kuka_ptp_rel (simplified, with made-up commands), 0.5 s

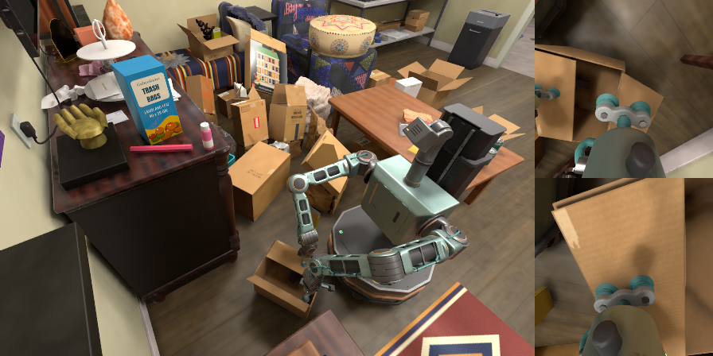R joints 85 11 50 96 50 8 47, 437 -98 199, -1 0 -100, 81 59 -1, 40. L joints 109 3 37 88 38 -20 -58, 555 99 337, 1 0 -100, 80 60 0, 40. Torso joints 183. Camera 919 449 1566, -29 -64 -71, -91 41 0

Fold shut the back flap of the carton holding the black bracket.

R: PTP_REL {A1 0.02, A2 0.01, A3 0.00, A4 0.06, A5 0.00, A6 0.05, A7 0.03}
L: PTP_REL {A1 -8.97, A2 -7.07, A3 -10.27, A4 -33.91, A5 -2.79, A6 -20.75, A7 -11.48}
